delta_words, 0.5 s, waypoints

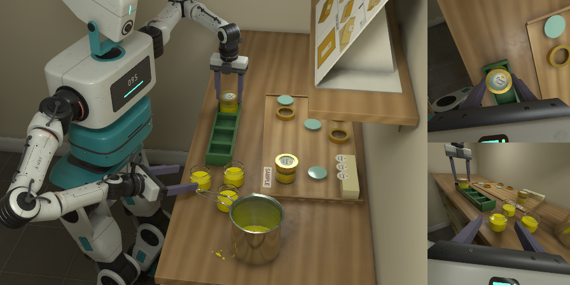R -104 1220 1393, 76 34 55, 58 -1 -81, 92. L 44 1213 1833, 1 100 0, 96 -1 -29, 70. Base. Camera 1290, -1 61 79, 100 1 0

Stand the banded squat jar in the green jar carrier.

R right 0 L left 1 near 1 tipaway 0 open 12 B500500500
